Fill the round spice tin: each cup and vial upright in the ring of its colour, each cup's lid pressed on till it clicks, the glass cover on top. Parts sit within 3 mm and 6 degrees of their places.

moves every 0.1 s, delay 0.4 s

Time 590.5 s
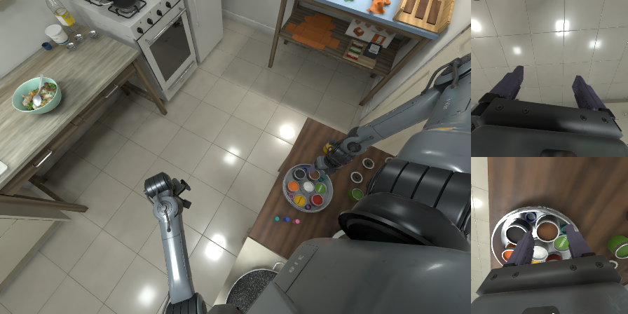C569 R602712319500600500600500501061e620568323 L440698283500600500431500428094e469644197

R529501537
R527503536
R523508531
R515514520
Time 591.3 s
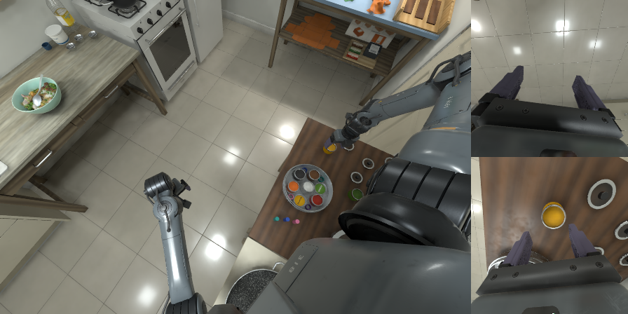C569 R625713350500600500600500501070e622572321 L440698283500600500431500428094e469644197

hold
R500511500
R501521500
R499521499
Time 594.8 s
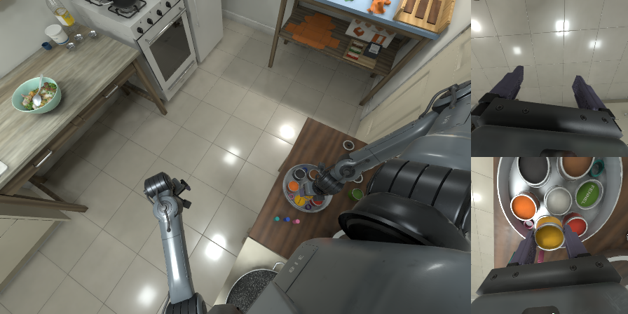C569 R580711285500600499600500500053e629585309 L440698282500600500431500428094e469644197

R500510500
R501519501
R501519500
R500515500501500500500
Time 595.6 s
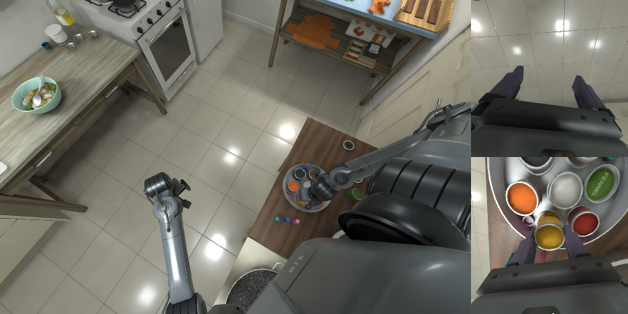C569 R579719283500600500600500500053e631593303 L440698282500600500431500428094e469644197

R500506500
R500505500
hold
hold
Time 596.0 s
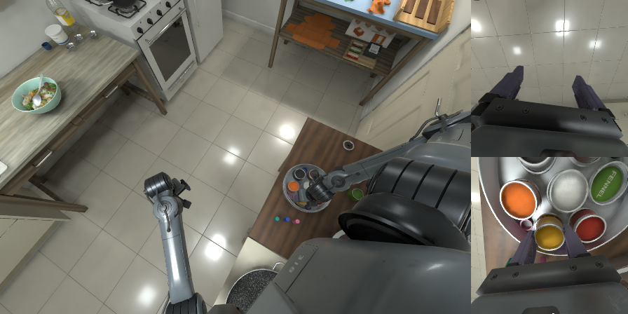C569 R579723283500600500600500500053e631597301 L440698282500600500431500428094e469644197

hold
R500500500500500500510
R500500500500500500508
hold
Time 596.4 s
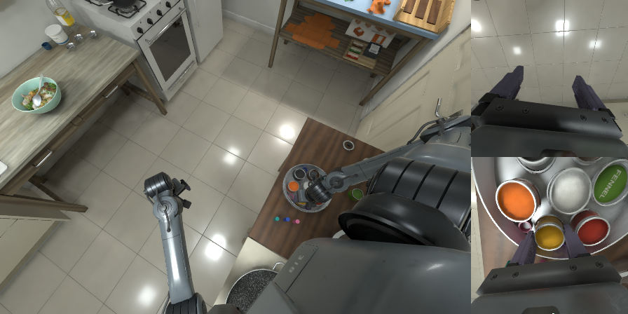C569 R579725283500600500600500500053e631598300 L440698282500600500431500428094e469644197

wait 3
R500493500
R500481500
R507471501500497500500
R518467502500491500500
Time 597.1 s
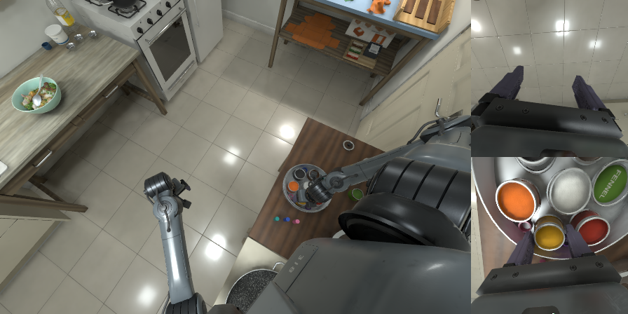C569 R579725283500600500600500500061e631598300 L440698282500600500431500428094e469644197

R532473504500487500509
R544487504500486500500
R552498504500486500500
R554501505500486500500
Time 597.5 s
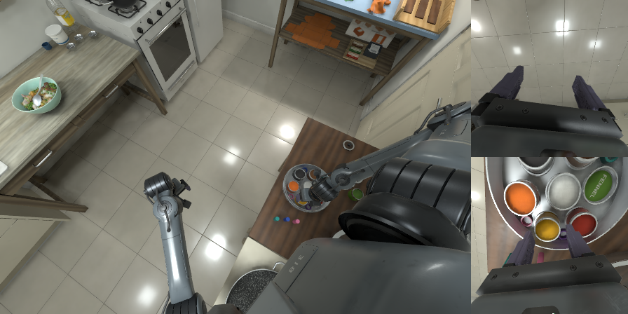C569 R581715283500600500600500504061e631591305 L440698282500600500431500428094e469644197

R554500506500486500500
R554500505500486500500
R554500505500486500500
R554500505500486500500
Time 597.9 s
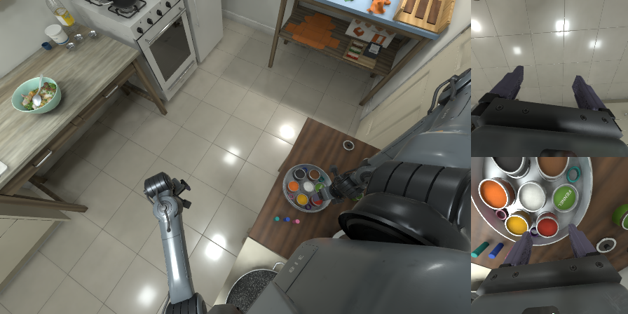C569 R604710286500600500596500528070e626573317 L440698282500600500431500428094e469644197

R554501505500486500500
R552503504500486500500
R541509503501486500500e508510488
R525517502501486500500e508516487
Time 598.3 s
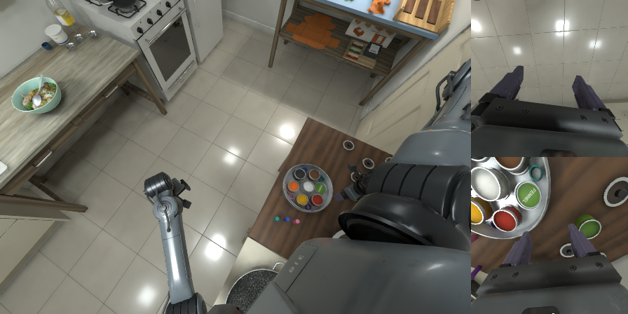C569 R625710288500600500589500545070e625571318 L440698282500600500431500428094e469644197

R511518502500490500500
hold
R502501500500499499500
hold
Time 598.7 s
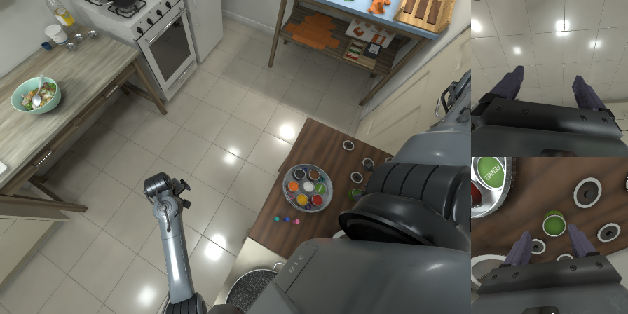C569 R645713289500600500577500563070e628573315 L440698282500600500431500428094e469644197

hold
R500511500
R501521500
R500521499
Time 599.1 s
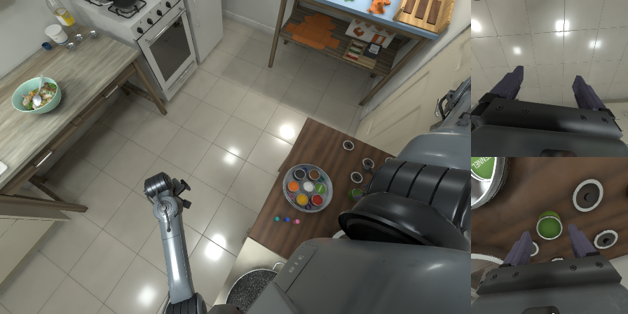C569 R647717290500600500573500569070e629577312 L440698282500600500431500428094e469644197

R500515500500500500477
R501508500
R500504500
hold
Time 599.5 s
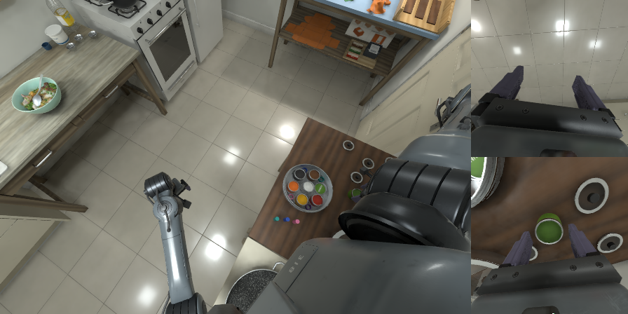C569 R647723289500600500573500569070e631581310 L440698282500600500431500428094e469644197

hold
hold
hold
hold
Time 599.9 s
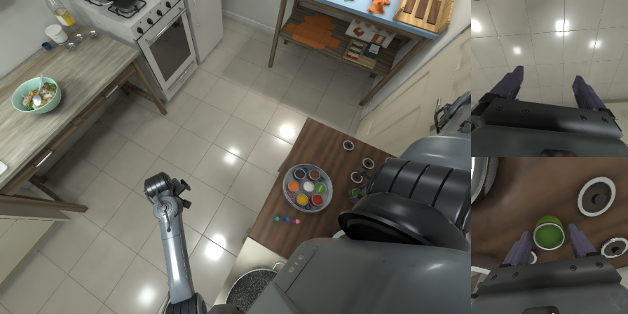C569 R647726290500600500573500569057e632584307 L440698282500600500431500428094e469644197

hold
R500489500
R498477501
R489470504
R477470505
R465478507500496501500
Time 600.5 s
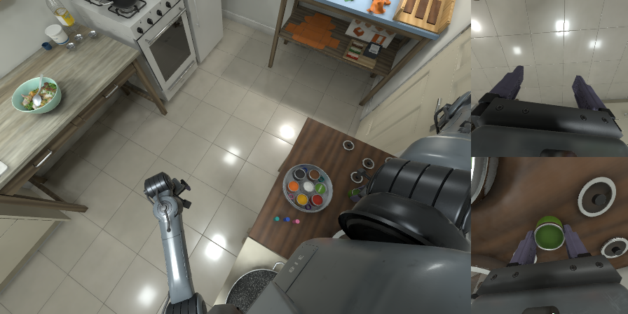C569 R647726289500600500573500568053e632584307 L440698282500600500431500428094e469644197

R458487508500493500500
R454495509500492500500
R454498510500492500500
R456500510500492500500
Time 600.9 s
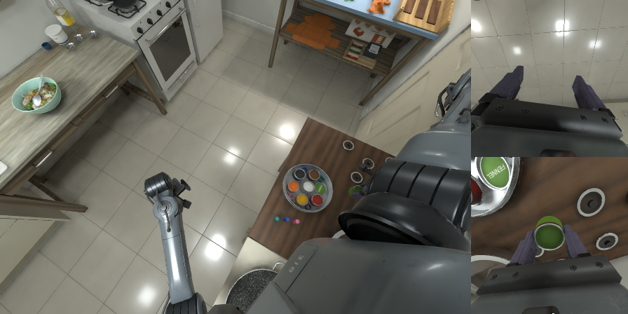C569 R640713291500600500572500569053e628574315 L440698282500600500431500428094e469644197

R459501508500492501500
R466503506500492501500
R476503505500493500500
R487502503500495500500
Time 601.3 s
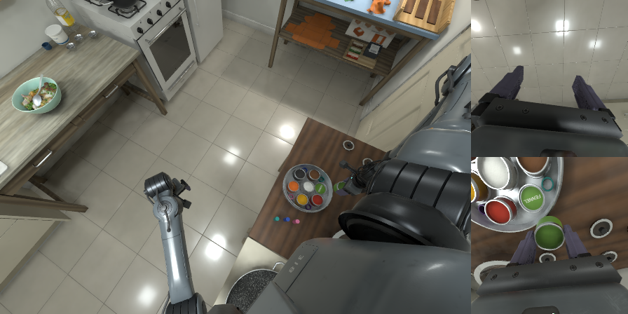C569 R618711296500600500562499578053e623569320 L440698282500600500431500428094e469644197

hold
hold
hold
R500509500
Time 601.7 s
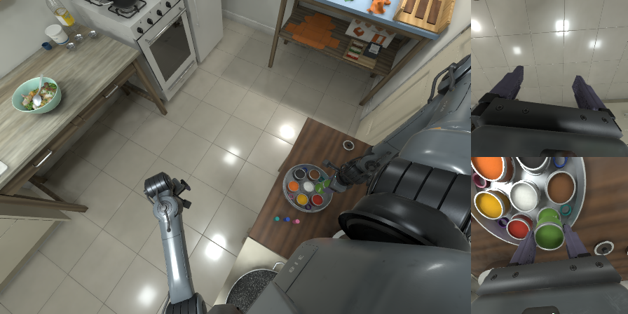C569 R607712298500600500554500584053e623571320 L440698282500600500431500428094e469644197

R501518500
R501519499
R501516500
R500512500
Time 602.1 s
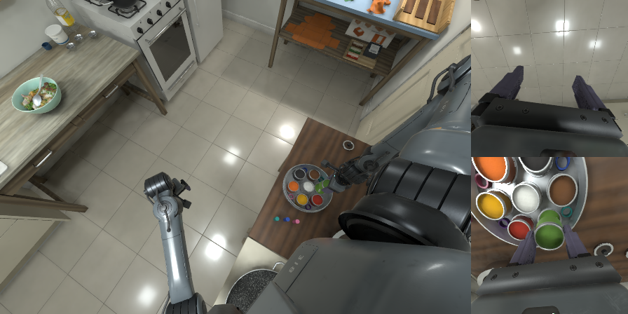C569 R607712298500600500553500585053e623571320 L440698282500600500431500428094e469644197

R500509500
R500508500
R500509500
R500507500
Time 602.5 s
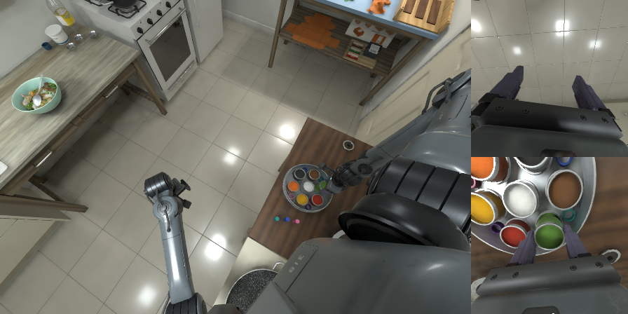C569 R607721298500600500553500585053e626579315 L440698282500600500431500428094e469644197

R500505500
R500502501
hold
hold
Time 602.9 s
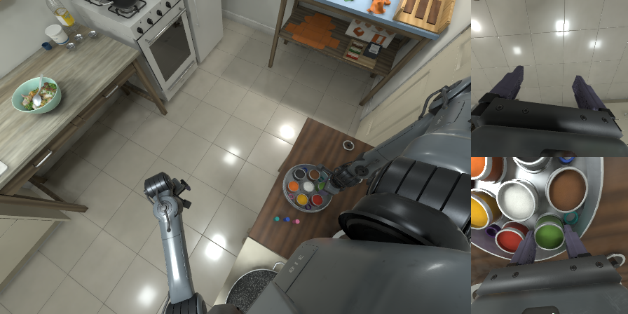C569 R607725298500600500553500585053e627583313 L440698282500600500431500428094e469644197

R500500500
hold
hold
hold
R500500500500500500510
R500500500500500500508
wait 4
R500496500
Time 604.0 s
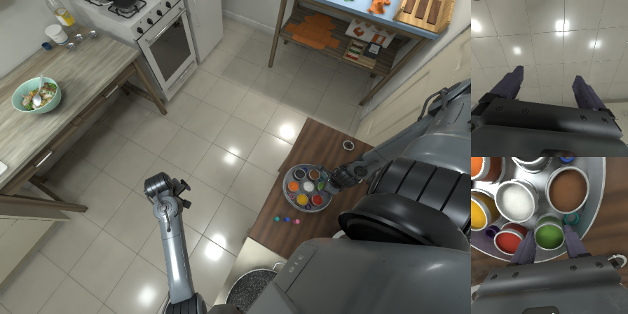C569 R607725298500600500553500585053e627583313 L440698282500600500431500428094e469644197

R500485500
R498474498
R491468492
R482471482499500500473
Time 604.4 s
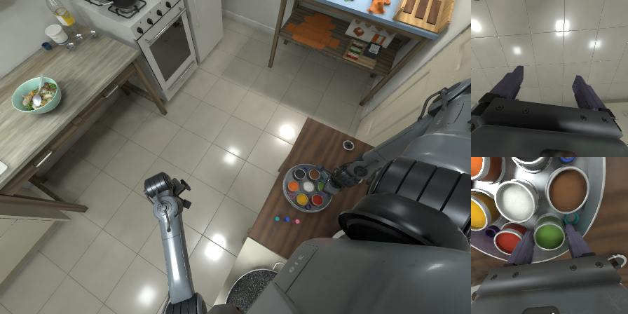C569 R607725298500600500553500585061e627583313 L440698282500600500431500428094e469644197

R473484470
R467496463500500500500
R464500461
R464500462
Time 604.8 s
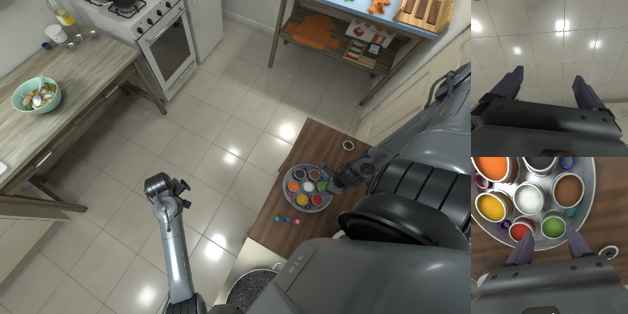C569 R603712294500600500553500585061e624573319 L440698283500600500431500428094e469644197

R464500463
R465501463
R466501464
R470503468
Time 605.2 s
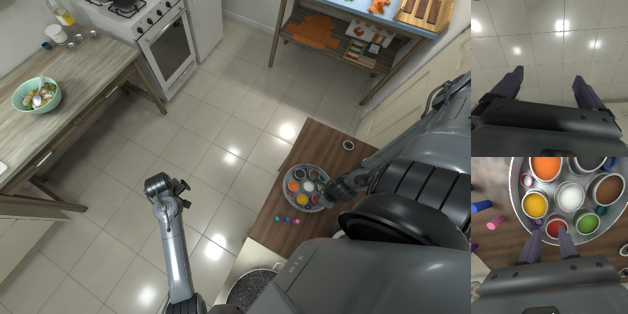C569 R588711278500600500553500585034e627582313 L440698283500600500431500428094e469644197

R478509477
R486511486
R494507494
hold
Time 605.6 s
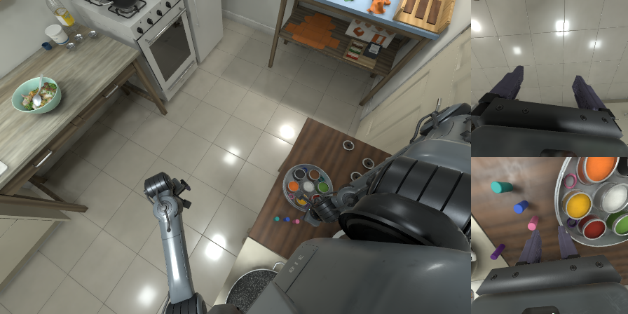C569 R573711262500600500553500585034e629598302 L440698282500600500431500428094e469644197

hold
hold
R501508500
R501515500
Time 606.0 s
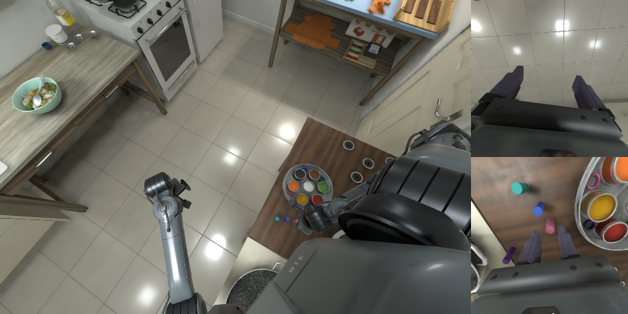C569 R570714258500600500553500585034e629603298 L440698282500600500431500428094e469644197

R500515500
R501511501500500500478
R501506500
R500502500
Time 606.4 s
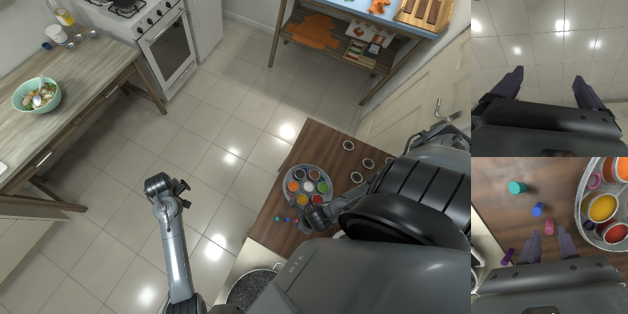C569 R570718258500600500553500585034e628605296 L440698282500600500431500428094e469644197

hold
hold
hold
hold
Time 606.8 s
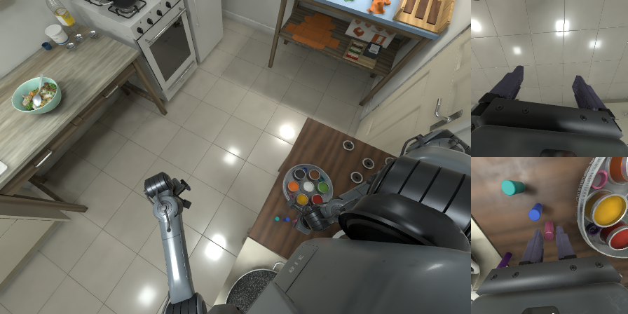C569 R570721258500600500553500585020e628607295 L440698282500600500431500428094e469644197

hold
R500490500
R500479502
R500471510
R499469520
R498477532
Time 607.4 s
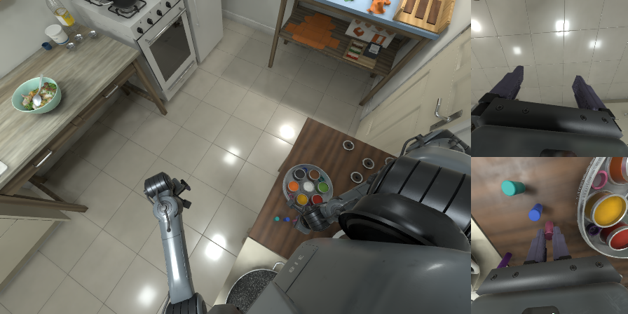C569 R570720259500600500553500585017e628607295 L440698282500600500431500428094e469644197

R497488541
R497495544
R498499541
R498502533
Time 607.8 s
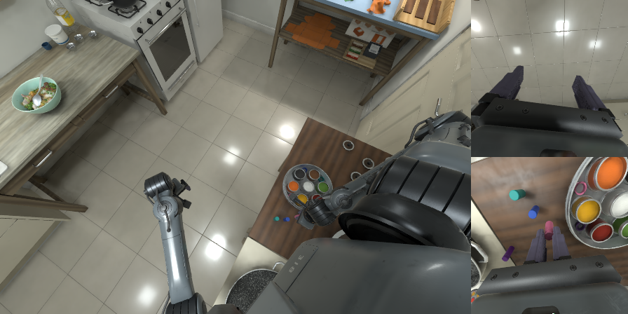C569 R570708265500600500553500585017e629598303 L440698282500600500431500428094e469644197

R498503523
R499502512500500499500
R500500504
hold
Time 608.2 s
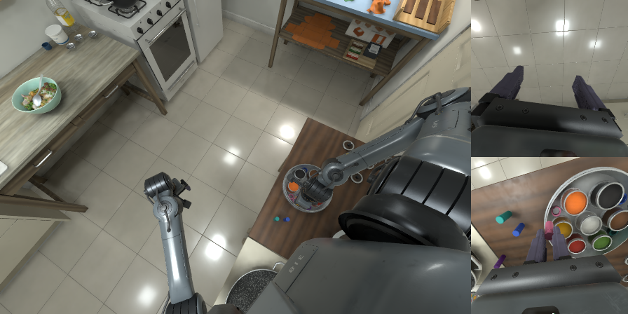C569 R568706283500600500553500585017e625589312 L440698283500600500431500428094e469644197

hold
R500509500
R501517500
R501517499500500501500
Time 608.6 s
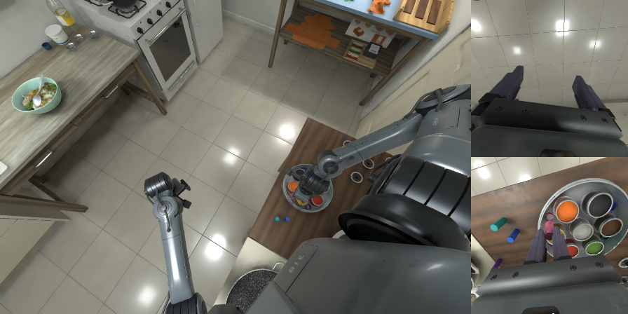C569 R568707288501600500553500585017e624589314 L440698282500600500431500428094e469644197

R500514500
R500511500
R500509500
R501509500
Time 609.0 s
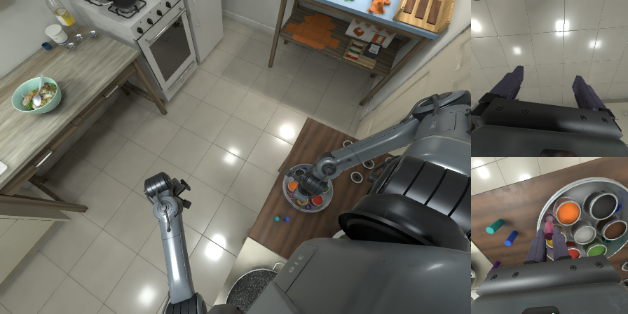C569 R568712288500600500553500585017e625592312 L440698282500600500431500428094e469644197

R500510500
R500509500
R500507500
hold
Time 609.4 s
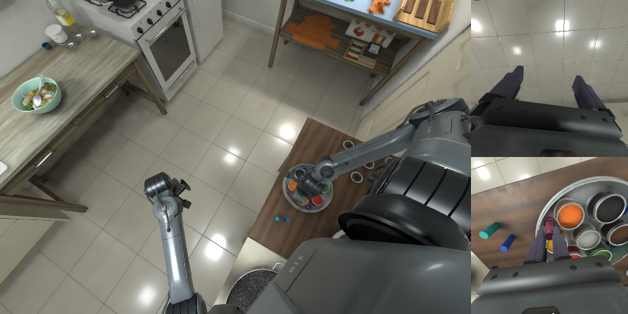C569 R568717288500600500553500585017e625596310 L440698282500600500431500428094e469644197

hold
hold
R500500500500500500510
R500500500500500500508
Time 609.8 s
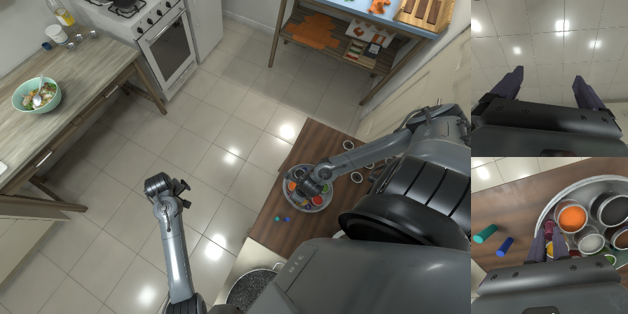C569 R568720288500600500553500585017e624598309 L440698282500600500431500428094e469644197

hold
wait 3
R500498500
R499487499
R498477495
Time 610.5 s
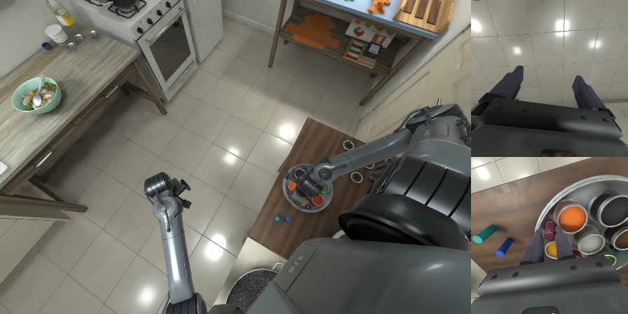C569 R568720288500600500553500585025e624598308 L440698282500600500431500428094e469644197

R493480478
R487489460500500500509e503516484
R482496450
R483500452
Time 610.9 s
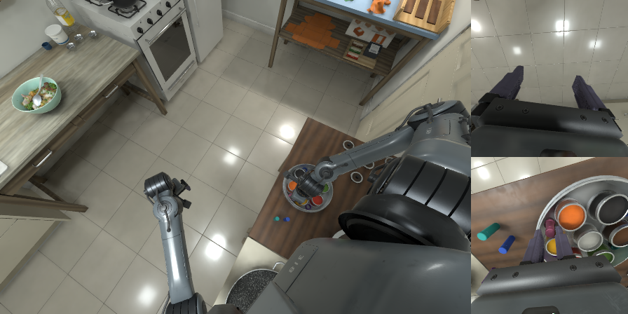C569 R568714287500600500553500585025e625595310 L440698283500600500431500428094e469644197

R487505463
R492509474
R496507487
R498503497500500500500
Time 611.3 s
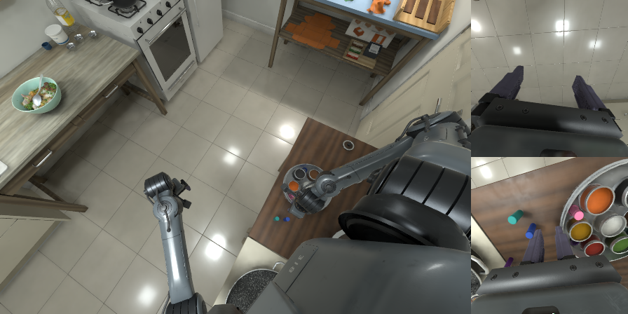C569 R561712268500600500553500585025e626604302 L440698282500600500431500428094e469644197

hold
hold
hold
hold
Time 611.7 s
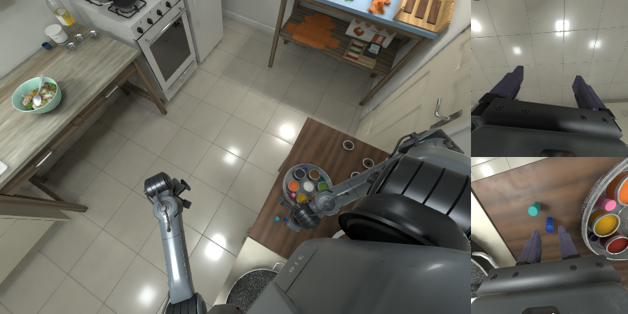C569 R559714261500600500553500585034e625609297 L440698282500600500431500428094e469644197

R500508500
R501515499
R500515499
R500511500500500500478
R500506500
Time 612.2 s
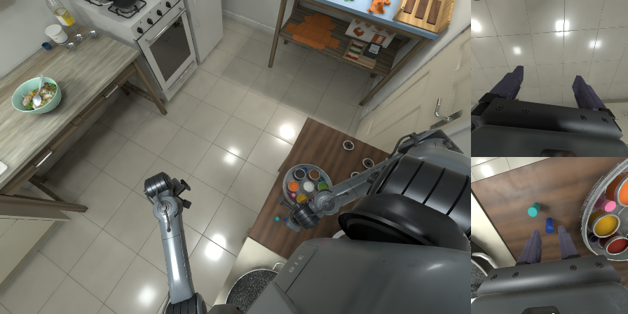C569 R559714261500600500553500584034e625609297 L440698282500600500431500428094e469644197

R500502500
hold
hold
hold
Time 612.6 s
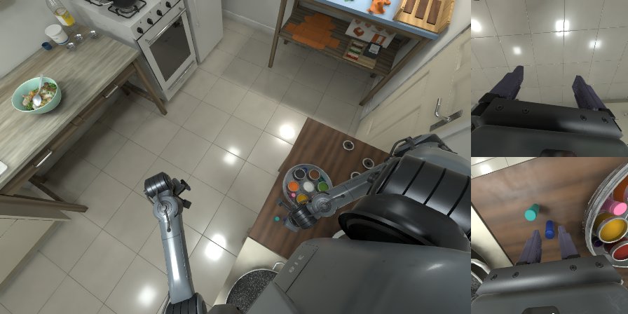C569 R559721261500600500553500585034e624613295 L440698282500600500431500428094e469644197

hold
hold
hold
R501488501
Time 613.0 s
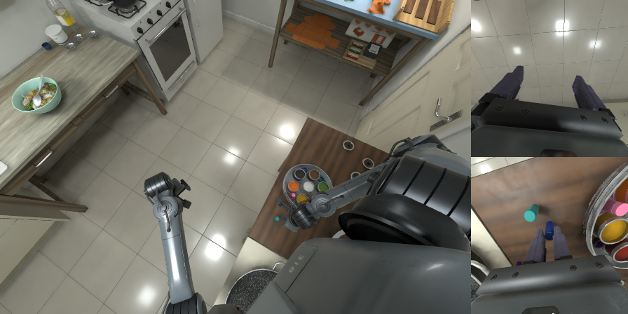C569 R559721261500600500553500585017e624613295 L440698282500600500431500428094e469644197

R501474502
R505464510
R510462519
R516470531
R520481541
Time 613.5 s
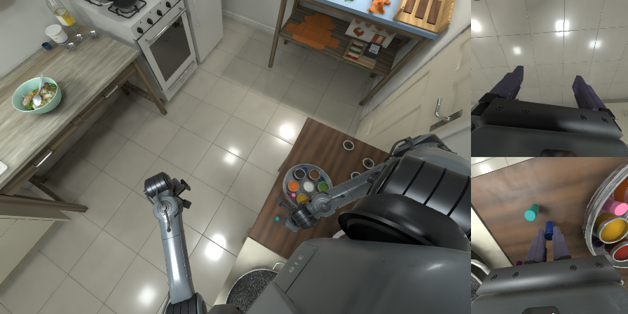C569 R559719261500600500553500585017e624611296 L440698282500600500431500428094e469644197

R523491546
R524497547
R524500547
R523500548
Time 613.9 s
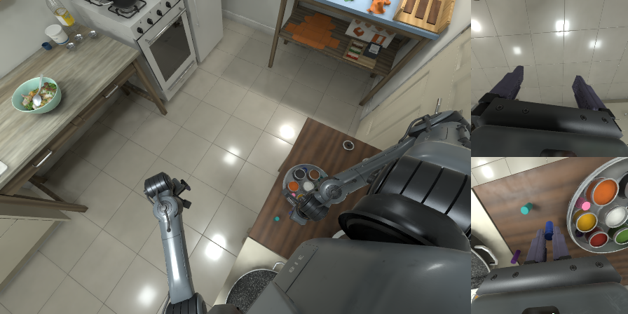C569 R563704269500600500553500585017e627597306 L440698282500600500431500428094e469644197

R523500549
R523500548
R523500546
R522502543
